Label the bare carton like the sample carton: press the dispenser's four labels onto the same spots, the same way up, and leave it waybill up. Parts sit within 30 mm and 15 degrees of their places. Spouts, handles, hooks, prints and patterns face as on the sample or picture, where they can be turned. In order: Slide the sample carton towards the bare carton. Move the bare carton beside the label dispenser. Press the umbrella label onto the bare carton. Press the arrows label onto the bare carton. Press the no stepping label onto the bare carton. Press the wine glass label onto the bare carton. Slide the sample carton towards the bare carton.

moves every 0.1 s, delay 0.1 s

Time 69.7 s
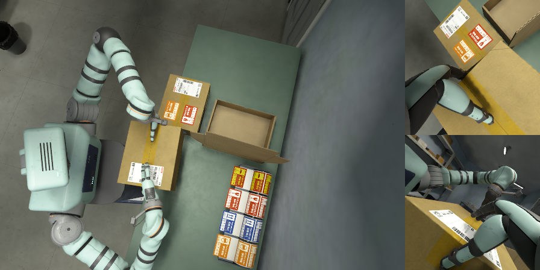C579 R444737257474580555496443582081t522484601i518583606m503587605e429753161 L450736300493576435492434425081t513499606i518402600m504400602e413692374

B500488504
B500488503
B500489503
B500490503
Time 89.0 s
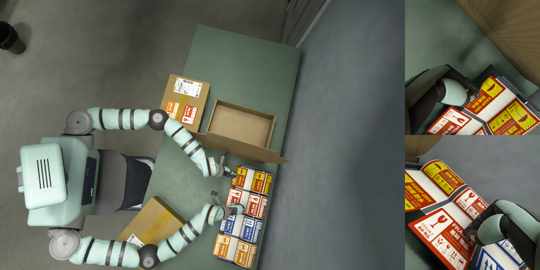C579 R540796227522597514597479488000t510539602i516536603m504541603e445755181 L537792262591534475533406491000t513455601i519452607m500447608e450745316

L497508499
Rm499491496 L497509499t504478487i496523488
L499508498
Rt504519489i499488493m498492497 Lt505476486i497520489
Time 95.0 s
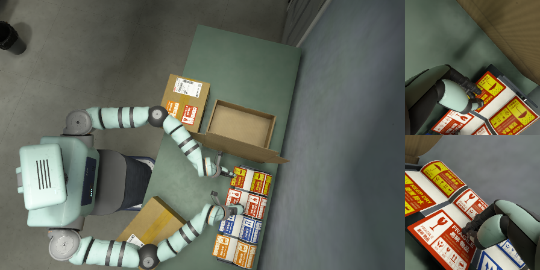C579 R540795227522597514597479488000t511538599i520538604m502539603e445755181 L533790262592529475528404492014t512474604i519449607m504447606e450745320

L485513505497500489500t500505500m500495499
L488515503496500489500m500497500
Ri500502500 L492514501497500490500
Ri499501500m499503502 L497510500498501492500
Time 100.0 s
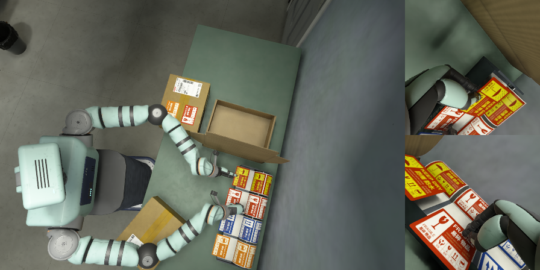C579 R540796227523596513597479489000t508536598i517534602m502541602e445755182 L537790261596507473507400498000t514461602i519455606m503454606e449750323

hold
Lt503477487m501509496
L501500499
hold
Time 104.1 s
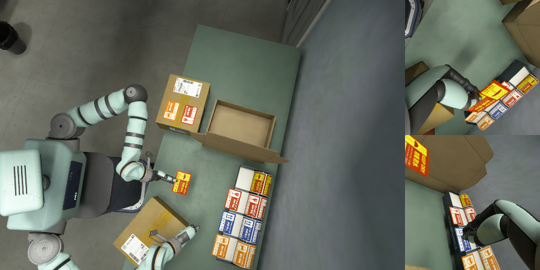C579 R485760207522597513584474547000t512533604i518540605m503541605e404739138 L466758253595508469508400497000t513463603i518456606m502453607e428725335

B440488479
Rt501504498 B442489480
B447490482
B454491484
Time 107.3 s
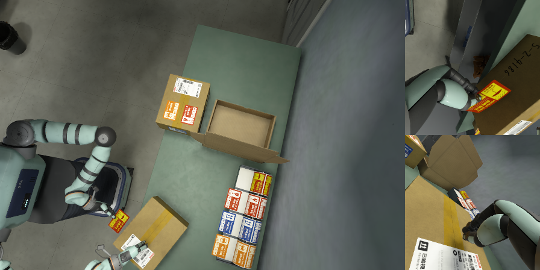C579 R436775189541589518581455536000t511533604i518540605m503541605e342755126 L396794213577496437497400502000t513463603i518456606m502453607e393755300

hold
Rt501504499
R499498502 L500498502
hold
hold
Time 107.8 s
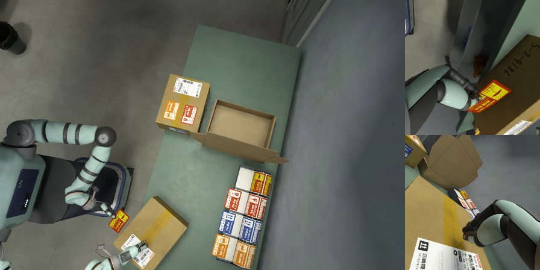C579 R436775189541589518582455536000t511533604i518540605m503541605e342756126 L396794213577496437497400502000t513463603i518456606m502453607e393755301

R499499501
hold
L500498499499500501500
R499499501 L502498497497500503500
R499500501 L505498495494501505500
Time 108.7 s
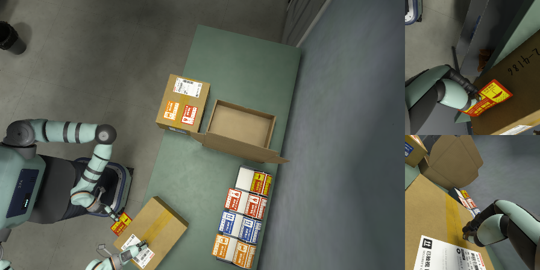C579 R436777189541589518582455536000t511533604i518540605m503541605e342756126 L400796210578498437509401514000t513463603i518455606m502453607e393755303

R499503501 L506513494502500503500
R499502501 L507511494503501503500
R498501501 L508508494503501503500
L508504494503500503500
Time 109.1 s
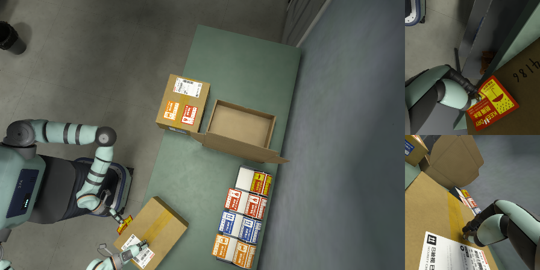C579 R436779189541589518582455536000t512533604i518540605m503541605e342758127 L404802207577504436513401511000t513462603i518455606m502453607e393756301

L506499494503500503500
L504497496502500503500
L502497499
hold
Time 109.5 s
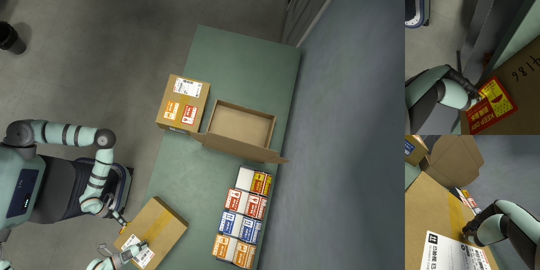C579 R436779189541589518582455536000t512533604i518540605m503541605e342758127 L407803204577509437518402507000t513462603i518455606m502453607e393753298

Ri500499499
hold
Rt501504499 L500497500502500502500
L502495499506500507500
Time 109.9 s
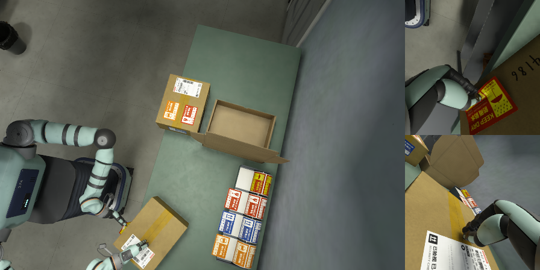C579 R436779189541589518582455536000t511533604i518539604m503541605e342758127 L407803204577510437518402507000t513462603i518455606m502453607e393753298

R499502501 L503493498509500510500
R499508501 L503494497509500510500
R499509501i500501500 L503496497506500507500
Rt501506498i499497499m500498499 L501498498502500504500
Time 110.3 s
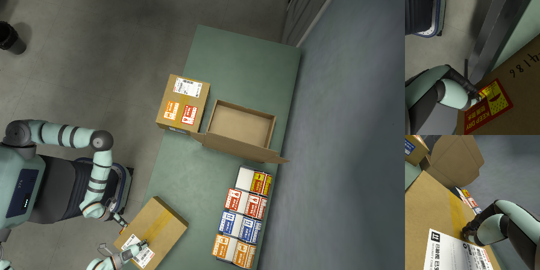C579 R436780189542589518581455536000t511536603i518540605m503542605e342759127 L408801203574528439531405495000t513462603i518455606m502453607e394744294

Rt502509496i499494497m500495498 L502498499
Rt502509496
hold
L501499500
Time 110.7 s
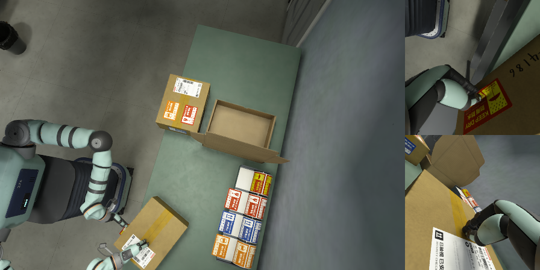C579 R436781189542589518581455536000t511539602i519540605m503542605e341759127 L408801202574530439534406494000t513462603i518455606m502453607e394743293

hold
Rt503508497
Ri498494497
Ri498493497
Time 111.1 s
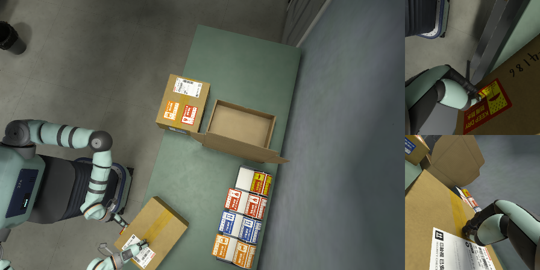C579 R436781189542589518581455536000t511539602i519540604m503542605e342760127 L409801202574530439534406494000t513462603i518455606m502453607e394743293

L502499499
Rt503508498 L502499498
hold
L502499499
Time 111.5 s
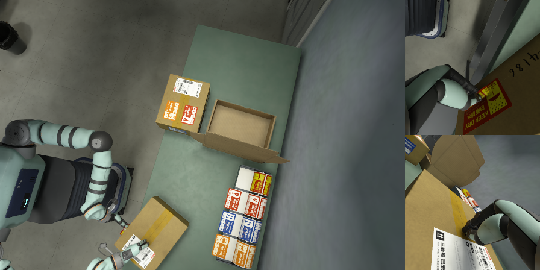C579 R436781189542589518581455536000t511539602i519540605m502542605e342760127 L409801202574530439533406495000t513462603i518455606m502453607e394743293

hold
hold
hold
L498499502
L496499504
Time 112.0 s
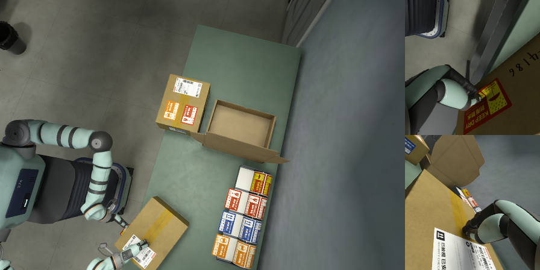C579 R436781189542589518581454536000t511540602i519540605m502543605e342760127 L409801202574530439533406495000t513462603i518455606m502453607e394743292

hold
Rt503507497
hold
hold
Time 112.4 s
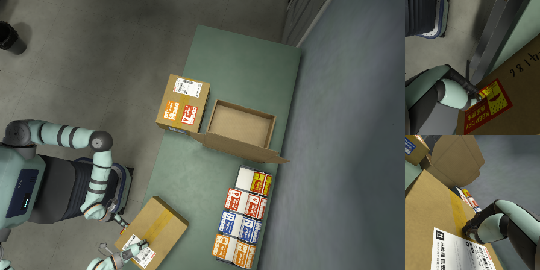C579 R436781189542589518581455536000t511540602i519540605m502542605e342760127 L409801202574530439533406495000t513462603i518455606m502453607e394743293

L498499501498500497500t502491496i500506498
L498500501496500495500t501497499i500502500m500501500
L499500501494500494500t500501500i500499500m500499500
L499499501494500493500t500501500m500499500
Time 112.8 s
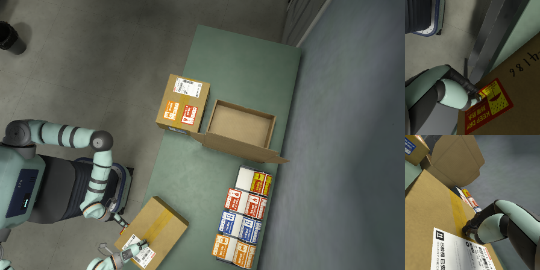C579 R436781189542589518581455537000t511540602i519540605m502542605e342760127 L409801202575524438529404498000t514463603i518455606m502452607e394745294

L498499502494500492500t500502500i499498500m500498499
L498499502493500492500t500503500i499498500m500498499
L496500504494500493500t500506500i500494500m500495499
L493500506494500493500t500513501i500486499m500490499
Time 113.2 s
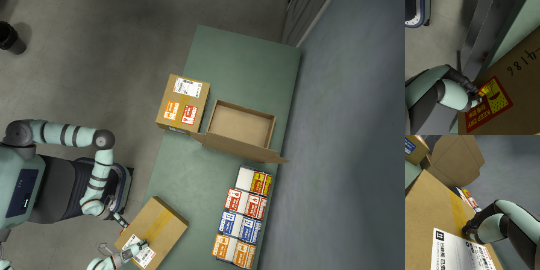C579 R436781189542589518581455537000t511540602i519540605m502542605e342760127 L408801203577509437517402507003t513465603i517451607m502449607e393751296

L488500510495500494500t500516501i500483498m501488498
L483500514496500496500t499512501i500486496m501490497
L481500514497500498500i500497499m502493497
R500501501 L483500513498501498500i500503501
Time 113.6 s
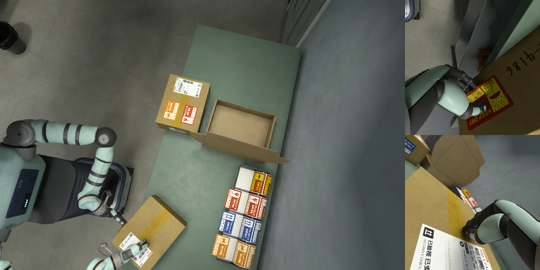C579 R436781189542589518581455536000t511540602i519540605m503541605e342760127 L404801206578498437509401514032t513481604i517435604m503438605e392756300

R500494501 L485501512
R500486500m501496498 L487501511m500499498
R500487501 Li500502500
R498494502 L496498503m499503501
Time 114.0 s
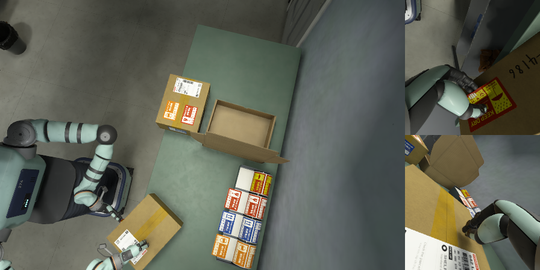C579 R436778189541589518582455536000t511539602i519540605m503541605e342758127 L399801210577497436508401515033t512482604i517439606m505435603e392759303

Lm499504502
hold
hold
hold
R499498501t502500500i498497499m501498499 L496495494504503499500
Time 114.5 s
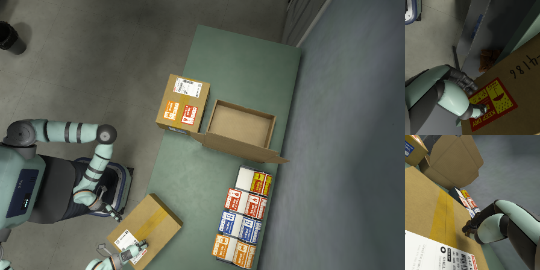C579 R436778189541589518582455536000t511539602i519540605m503541605e342757127 L399801210577497436508401515030t512482604i517439605m504439605e392760304

Rt502498501i498499500m501499500 L494493487507506498500
Rt501498501i499499500m500499500 L494495483508504496500
Rt501500499 L495497481507500495500
Rt501500499 L500498481505497495500
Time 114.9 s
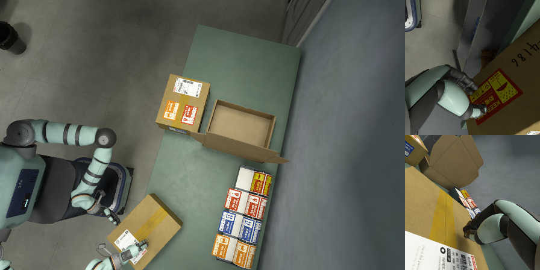C579 R436777189541589518582455536000t511537603i518542605m504542606e342757127 L397800205573500432505400506030t512482604i517439605m504439605e392756297

Ri500498499m500499499 L504498483503495497500
L507498483502493498500
L507499481501492499500
Rt501500500i500499500 L507499480500492500500
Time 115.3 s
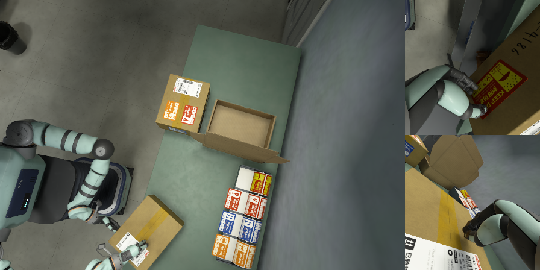C579 R436777189541589518582455536000t511536603i518541605m503541605e342757127 L399799197578500438500400500030t512482604i517440605m504439605e391757285

L506499482499493500500
L504498488499496500500
L501498494500498500500
L495498502500499500500i501499500
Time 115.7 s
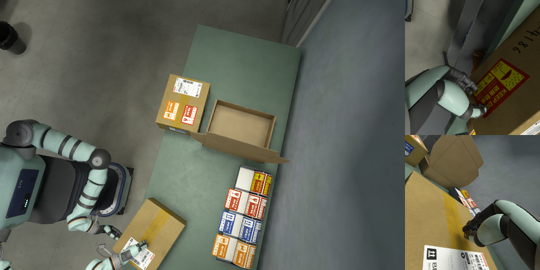C579 R436778189541589518582455536000t511536603i518542605m503541605e342757127 L402800189584500446500400500030t512482604i517440605m504439605e388758276

L489499510
L485499517
L483498519
L489498513i499501500
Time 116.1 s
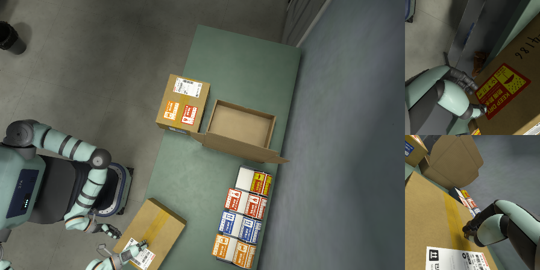C579 R436778189541589518582455536000t511536603i518541605m503541605e342757127 L398800193584500446500400500031t512482604i518439605m504439605e388759278

hold
hold
hold
R500493505499500500500 L508488512501498502500
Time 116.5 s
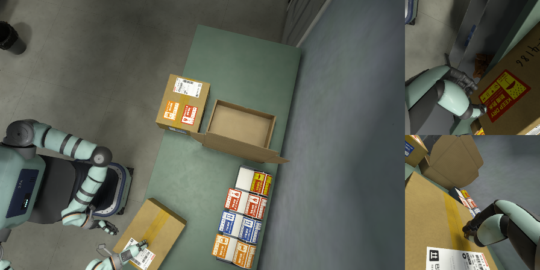C579 R436778189541589518582455536000t511536603i518541605m503541605e342757127 L396800196584500446500400500030t512482604i517440605m504439605e388760280

R501487510497501499500 L518476524503495504500
R503484514495501499500 L523467536503494506500
R503484516495501500500 L526462545504493506500
R503485516495501499500 L530460548504492506500
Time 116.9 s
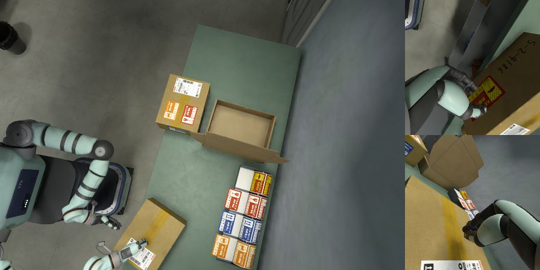C579 R437774191542589515581455537000t511536603i518541605m503541605e345755129 L401793203587505450505400497030t512482604i517440605m504439605e392753288

R503486516494501499500 L533462546503493505500
R503487516494501499500 L539465542503493504500
R502489516495501499500 L547469538502493504500
R502491515495502499500 L554475532501494503500
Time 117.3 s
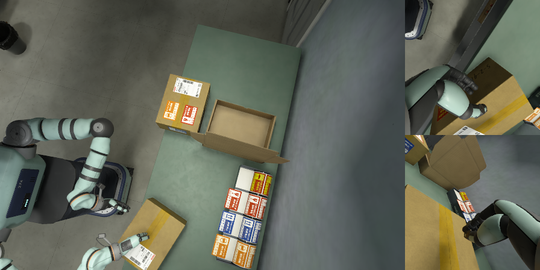C579 R439768199543590506582458540000t511536603i518541605m503541605e351752133 L417776226591516461515401493030t512482604i517440605m504439605e394739308

R502491514495502499500 L557479527501495502500
R502493512496501499500 L557484521500496501500
R501496510496500499500 L553489515500497500500
R500498507497500499500 L540494510500498500500
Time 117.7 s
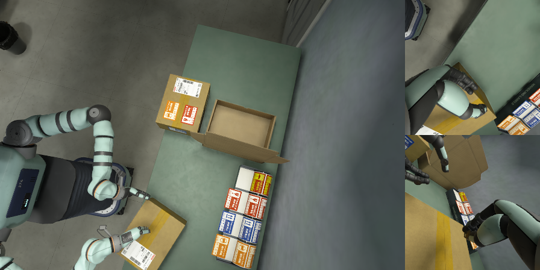C579 R440765204544590499582460541000t511536603i518541605m503541605e356750139 L442767238593521468520402493030t512482604i517440605m504439605e393735318

R499499504 L525497505
L511498502
R498498501
hold
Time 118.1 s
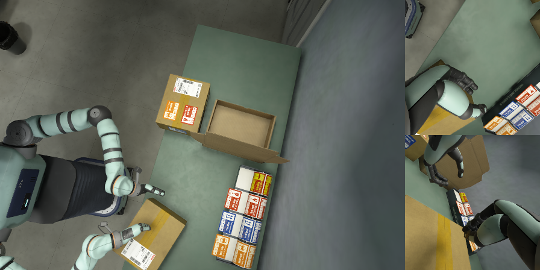C579 R441765206545589496582460542000t511536603i518541605m503541605e358750140 L456766241593521470520402494030t512482604i517440605m504439605e393736317

R499498501499500500500
hold
R499499500i500499500
hold
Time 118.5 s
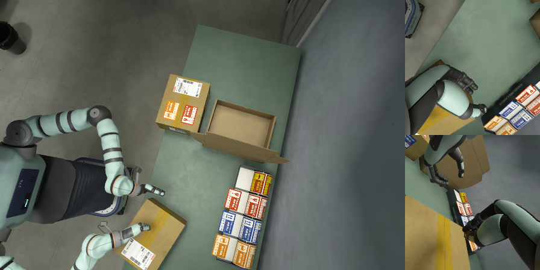C579 R441765207545589496582461542000t511536603i518541605m503541605e358750141 L455765241593521470520402494030t512482604i517440605m504439605e393736317

hold
R498498500 L498498499
R498498499
hold
L498499500
